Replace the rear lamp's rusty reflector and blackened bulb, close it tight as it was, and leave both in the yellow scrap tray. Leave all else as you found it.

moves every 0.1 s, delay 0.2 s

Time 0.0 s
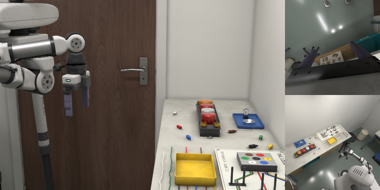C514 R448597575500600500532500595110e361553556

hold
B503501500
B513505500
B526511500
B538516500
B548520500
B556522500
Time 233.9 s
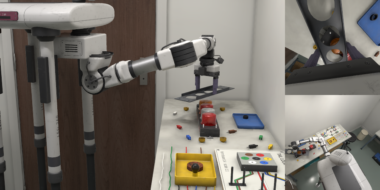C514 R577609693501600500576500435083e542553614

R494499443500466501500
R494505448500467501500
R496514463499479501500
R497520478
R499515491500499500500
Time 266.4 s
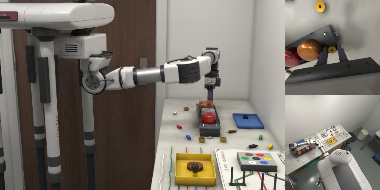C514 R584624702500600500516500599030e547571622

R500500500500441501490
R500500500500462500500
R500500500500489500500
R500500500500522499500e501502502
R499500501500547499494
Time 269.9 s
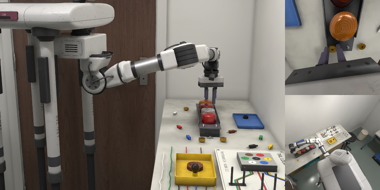C514 R584625703500600500400500490024e545557624

hold
hold
R500498499500499500500
R499485500500493500500
R498471500500486500500
R492470502500479501500
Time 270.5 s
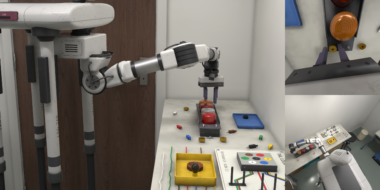C514 R584624703500600500401500490034e545556623

R485479503500472501503
R482489504500459501500
R483495504500448500500
R483499504499443501500
R481501504499442501500
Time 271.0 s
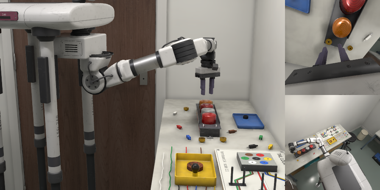C514 R579613704500600500414500448037e543552622

R479502505500442501500e503512496
R478503505500442501500e504515497
R478504504500441501500
R480506504500441501500
R482506504500442501500
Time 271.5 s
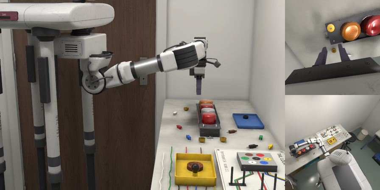C514 R569613706500600500500500400037e544558620

R483508504500444501500
R482514504500452500500
R482522503500463500500
R489530502500474500500
R496532501500482501500
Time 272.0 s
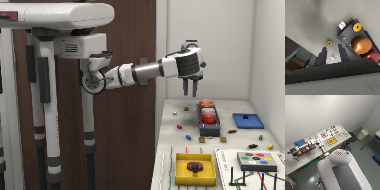C514 R560617708500600500583500444037e546564620

R499522500500491501500
R500508500500497500500
hold
hold
hold
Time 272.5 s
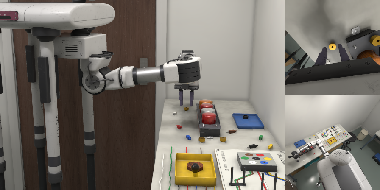C514 R557629708500600500595500470037e547570620

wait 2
R500510499
R499518499500500500463
R499515499
R500506500
hold
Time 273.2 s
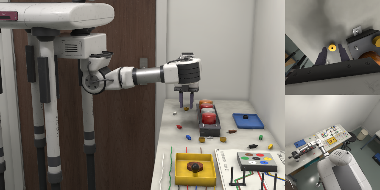C514 R556632708500600500595500470037e547572620

R500500500
hold
hold
hold
R500484500500494500500
R501469500500487500500
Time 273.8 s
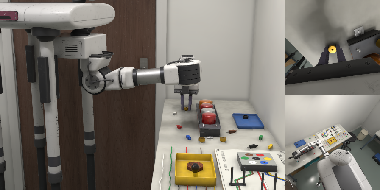C514 R556634708500600500595500470024e547573620

R504463499500479500500e498487499
R508469498499472501500e499493501
R510479498499461501500
R509488498500451501500
R509493497500446501500
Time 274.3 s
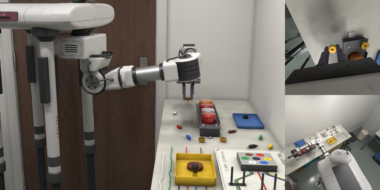C514 R559620707500600500600500504024e547568620

R510495497500445500500
R511496497500444500500
R511496497500444501500
R511496497499444501500
R511498497499444500500
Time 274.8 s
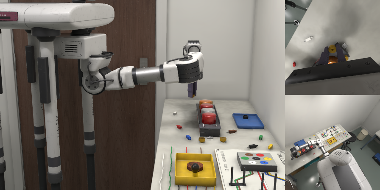C514 R564616706500600500554500584024e547570620

R510499497500444500500e501509499
R510500497500445501500
R509502497500448501500e499495498
R508505498499453500500e498491497
R508512497500462500500e500500499
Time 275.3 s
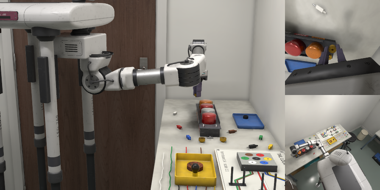C514 R569615704500600500469500595024e547573620

R506519498500472501500
R504519499500484500500
R501515500
R500508500
hold
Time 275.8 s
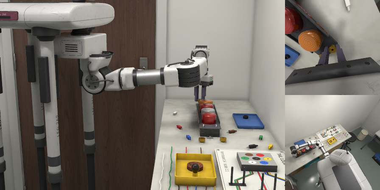C514 R572623704500600500420500560024e547574619

hold
R500502500500525500500
R500502500500550499500
R500502500500563499500
R500502500500564499500
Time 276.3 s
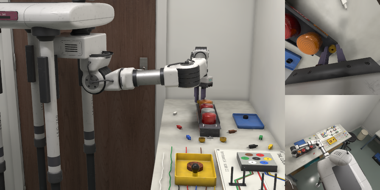C514 R572624704500600500435500576023e547574619

R500502500500564499500
R500502500500564499500
R500502500500564499500
R500502501500564499500
R500502501500564499500
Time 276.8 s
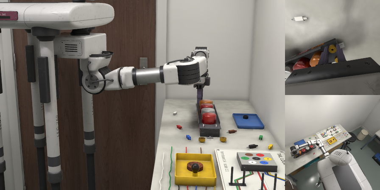C514 R572624703500600500539500592023e547571619

R501502501500564499500
R501502501500564498500
R501502501500564498500
R501502501500564498500
R501502501500565498500
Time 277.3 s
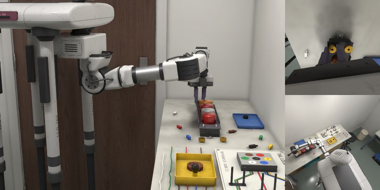C514 R572624703499600499600501506023e546568619

R502501501500565498500
R502501501500564498500
R502501501500564498500e499493502
R502501501499564498500
R503501501499564498500
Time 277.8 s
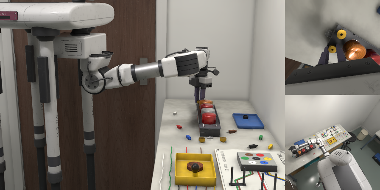C514 R571624703498600500549501413023e546564619

R503501500499564498500
R503501500499565498500
R503501500499565498500
R503501500500564498500
R503501500500560498510
